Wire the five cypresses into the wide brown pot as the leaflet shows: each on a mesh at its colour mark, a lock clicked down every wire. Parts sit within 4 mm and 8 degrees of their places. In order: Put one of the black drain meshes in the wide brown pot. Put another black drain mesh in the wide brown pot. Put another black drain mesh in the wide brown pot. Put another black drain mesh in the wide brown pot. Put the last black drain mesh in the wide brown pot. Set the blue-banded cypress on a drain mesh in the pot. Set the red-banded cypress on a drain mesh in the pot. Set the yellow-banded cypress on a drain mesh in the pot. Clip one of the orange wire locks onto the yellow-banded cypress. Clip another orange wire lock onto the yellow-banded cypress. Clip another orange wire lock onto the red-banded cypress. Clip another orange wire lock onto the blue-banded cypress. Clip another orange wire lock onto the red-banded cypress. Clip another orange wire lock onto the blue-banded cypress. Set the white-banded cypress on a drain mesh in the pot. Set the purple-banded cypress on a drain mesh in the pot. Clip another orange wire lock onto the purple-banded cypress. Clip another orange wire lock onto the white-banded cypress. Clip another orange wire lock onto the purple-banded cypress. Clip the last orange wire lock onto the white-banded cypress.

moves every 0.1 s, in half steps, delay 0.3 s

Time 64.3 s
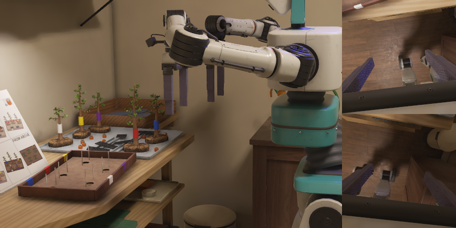C512 R540595766500600500532500595128e594537817 L504587677500600500532500595128e512533604

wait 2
R500502496497502499500
R500502487493506499500
R501504479490512498500
R500506473486516498500
R500506464482520496500
R499504455477526494500
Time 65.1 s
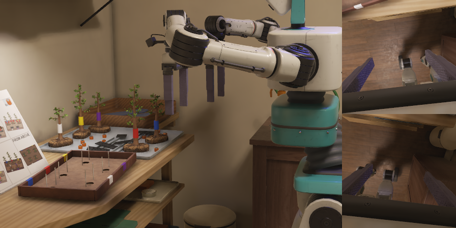C512 R540595764500600497535503594128e594538817 L504587677500600500532500595128e512533604

R497504447474530493500
R497500443470534491500
R496494437467538488500
R495488433462544484500
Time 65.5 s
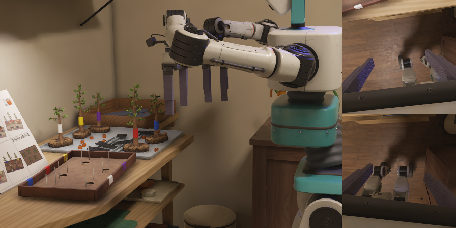C512 R540596755502598481551515584128e594540817 L504587677500600500532500595128e512533604

R491482430459550478500
R484474430457554473500
R478466431454556468500
R472458433453558461500
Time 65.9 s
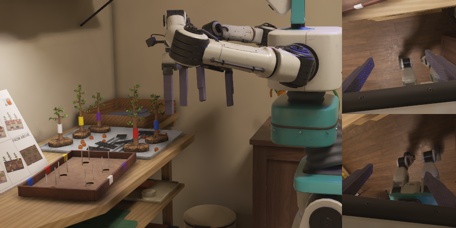C512 R539594740503589455577527558128e595544818 L504587677500600500532500595128e512533604

R464450440449562454500
R454444450447564449500
R443438464443566442500
R434436480439566435500
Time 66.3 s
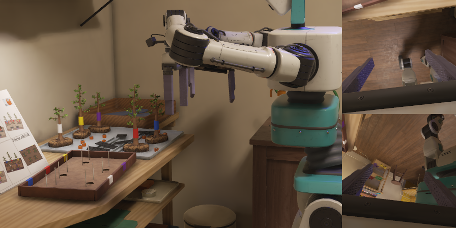C512 R534586725498568427599514510128e596548818 L504587677500600500532500595128e512533604

R424438497436564429500
R413444515433564427500e512534501
R407452537428562422500e517536502
R403464557424560418500e516534501
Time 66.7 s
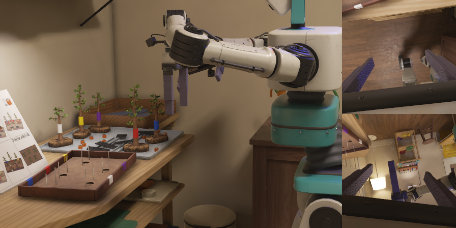C512 R520573718480536409585461466128e598553819 L504587677500600500532500595128e512533604

R393452560428554434500e504518500
R388428549436550459500e479494495
R385426544445548468500e463486490
R389444546450546465500e457484486
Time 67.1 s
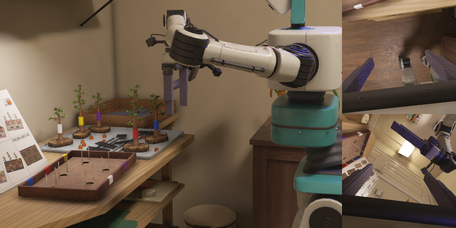C512 R499562728449506414527407477128e600560819 L504587677500600500532500595128e512533604

R398468551453544461500
R409496551457542457500e458474484
R424520548464540451500e463468485
R440542540468538447500e462470484
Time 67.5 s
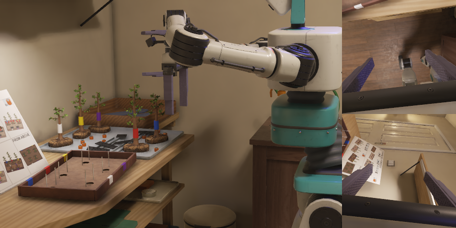C512 R474549739422493438497401515128e594557817 L504587677500600500532500595128e512533604

R459562530472536442500e463472481 Le500500500
R480570522474534441500
R492544511472528447500
R498512510464528453500e474454480
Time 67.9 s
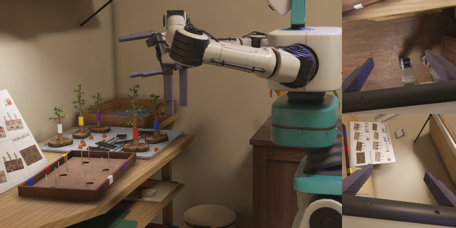C512 R458555749408513464470417547128e585551814 L504587677500600500532500595128e512533604

R510504515459532451500e482452482
R520522535464540451500
R530538554473544453500
R539542559479546455500
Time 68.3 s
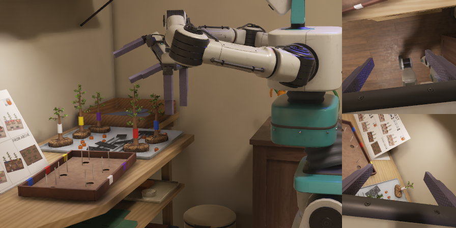C512 R457563752413543477455448573128e578543809 L504587677500600500532500595128e512533604

R548538554480544456500
R554532544483542459500e495492494
R558526538487538462500e492494493
R559522531489536465500
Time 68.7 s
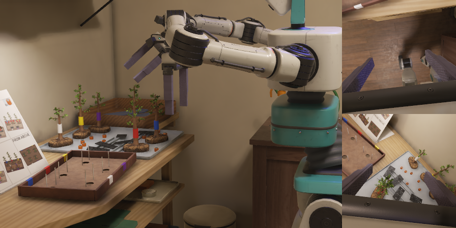C512 R464571763428569493471480594128e576537807 L504587677500600500532500595128e512533604

R556516525491534469500
R556510521492530471500
R543488518493528477500
R525456514495528487500
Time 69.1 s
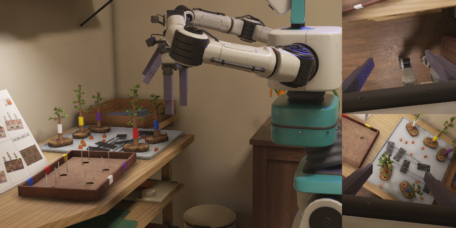C512 R477576771448586502497495600128e576535806 L504587677500600500532500595128e512533604

R516442510498526492500
R514446506499522494500
R512458505497518495500
R510468502498514496500
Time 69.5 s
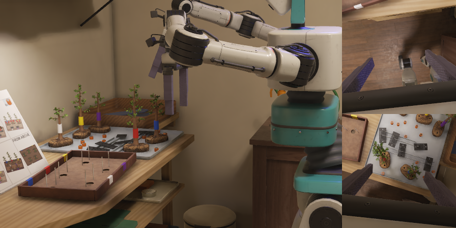C512 R485571775462592508519500598128e574531804 L504587677500600500532500595128e512533604

R507476501499510498500
R504486500
R501494502499502498500
hold
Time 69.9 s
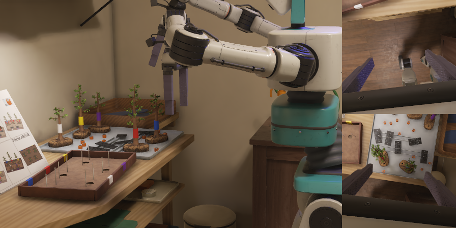C512 R488562776467594511531500595128e573526800 L504587677500600500532500595128e512533604

R500500500
hold
hold
B493500500
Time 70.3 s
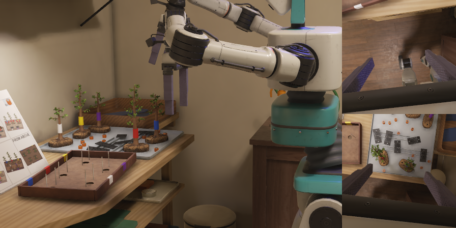C512 R488561776468594511533500594128e572525800 L504587677500600500532500595128e512533604

B480500500
B464500500
B453500501
R504496498501500502500 B449500501
B451500500
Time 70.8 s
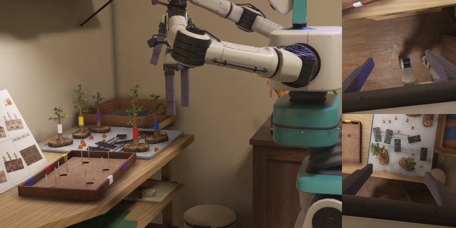C512 R491561775468594511533500594128e576525798 L507588676500600500532500595128e516533603

R498502501 B460500500
B474500500
B489500501
B499500508
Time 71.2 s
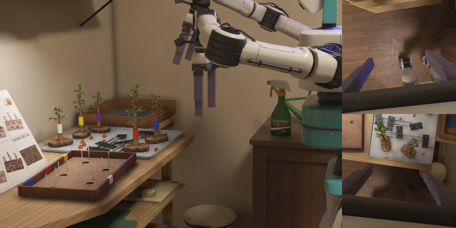C512 R512561767468594511533500594128e596525792 L528587669500600500532500595128e536533596

B503500520
B502500534
R500498496 L501500497 B500500547
L501500497 B499500557
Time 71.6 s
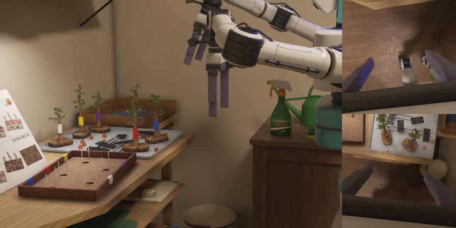C512 R518561764467594511532500595128e602525789 L535587666500600500531500595128e544533592

L501500497 B499500564
R499500498 B500500569
B500500571
B500500570
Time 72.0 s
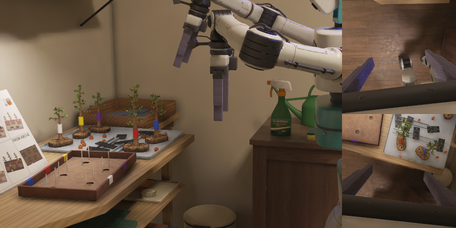C512 R506561746466594506519500598128e586525782 L537587651500600500517500598128e555533579

B500500566
B500500559
B500500549
B500500537
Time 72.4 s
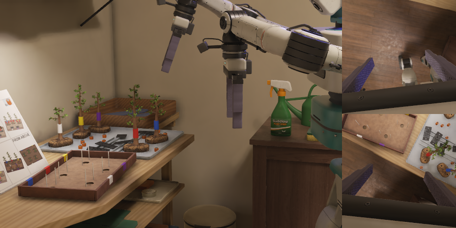C512 R494561714466594499497500600128e564525767 L544587628500600500496500600128e578533562

R499500503 B500500524
R500500504 B500500510
R500500504 L499500503 B506500505
B517500509
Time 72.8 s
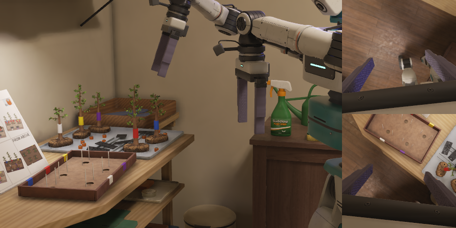C512 R489561690467594494481500598128e550525753 L553587613500600500480500598128e596533553

B530501518
B542501526
B552501531
B558502535
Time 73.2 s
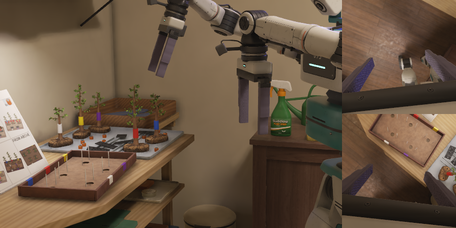C512 R487560685466594492478500598128e545525750 L552587610499600500477500597128e597533551

R499502498 B561502537
B561502537
L501500497 B558502535
B552502531
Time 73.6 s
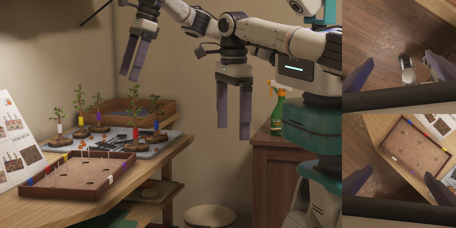C512 R464561665467594489469500595128e517525735 L537587596500600500468500595128e587533542

B543501526
B533501520
L502498504 B521500513
R502498504
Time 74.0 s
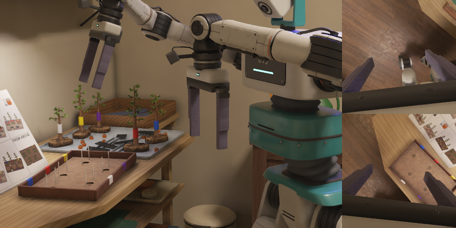C512 R441561638469594486459500591128e486525713 L520587577500600500458500591128e577533529

L502498504
hold
R500498500
hold
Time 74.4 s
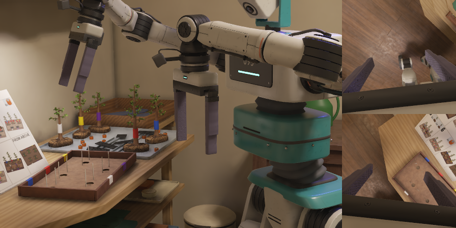C512 R433561627470594485455500589128e475525704 L514588569500600500454500589128e573533524

hold
hold
R502510530
R504524563501502497460
